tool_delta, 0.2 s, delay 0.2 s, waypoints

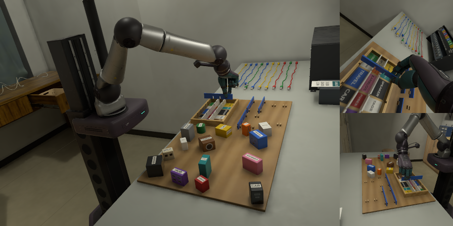R 190 427 1101, 0 100 -1, 49 1 87, 0, tips 15 41 124, 24 55 125, 6 54 126, -9 41 58, -20 38 57. Base. Camera 1300, -7 40 92, 99 17 0

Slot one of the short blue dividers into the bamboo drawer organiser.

R502502505500501498500t502518493i498492497m499492496r500500500l501500500 B500501500
